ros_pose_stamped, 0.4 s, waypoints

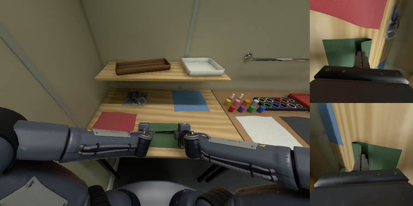R 380 -137 41, 71 0 -71, -71 3 -71, 2. L 386 52 40, 71 0 -71, 71 -3 71, 2. Base. Head 0 42. Camera 55 0 549, 74 0 -67, 0 -100 0
right_pose: {position: {x: 0.3801, y: -0.1374, z: 0.0406}, orientation: {x: -0.643, y: 0.663, z: -0.267, w: 0.276}}
right_gripper: {position: 0.0019}
left_pose: {position: {x: 0.3856, y: 0.0523, z: 0.0398}, orientation: {x: 0.662, y: 0.644, z: 0.275, w: 0.266}}
left_gripper: {position: 0.0019}
base: {forward: 0.0000, left: 0.0000, turn_left: 0.000}
head: {pan: -0.001, tilt: 0.735}

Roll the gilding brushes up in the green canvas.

right_pose: {position: {x: 0.3784, y: -0.1377, z: 0.0364}, orientation: {x: -0.645, y: 0.664, z: -0.263, w: 0.272}}
right_gripper: {position: 0.0037}
left_pose: {position: {x: 0.3836, y: 0.0517, z: 0.0355}, orientation: {x: 0.664, y: 0.646, z: 0.271, w: 0.262}}
left_gripper: {position: 0.0034}
head: {pan: -0.001, tilt: 0.736}
